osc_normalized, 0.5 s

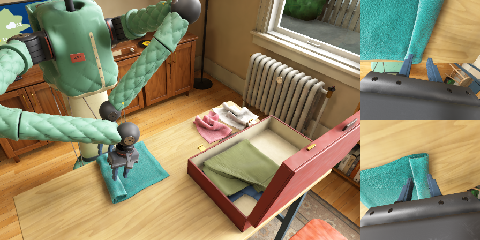R 719 -116 95, 0 -29 -96, 0 -96 29, 35. L 553 -115 94, 0 -28 -96, 0 -96 28, 35. Base. Camera 1415 -302 939, -64 44 -63, 56 83 1

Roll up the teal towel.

[-0.002, -0.194, -0.001, 0.468, 0.000, -0.002, 0.31, -0.002, -0.190, -0.003, 0.472, -0.005, 0.002, 0.30, 0.000, 0.000, 0.000]
